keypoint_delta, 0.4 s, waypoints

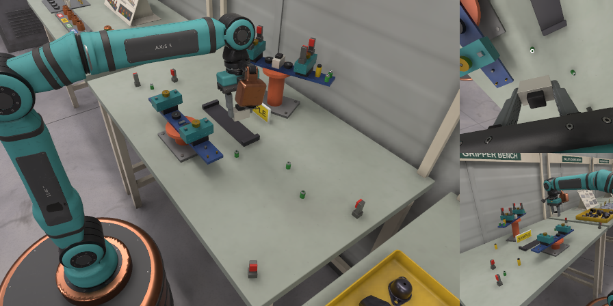R 29 591 832, 7 98 -16, 91 0 41, 49. Base. Camera 787, 0 67 74, 100 0 0

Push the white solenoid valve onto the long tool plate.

R340508571517500500491500507 B500500500
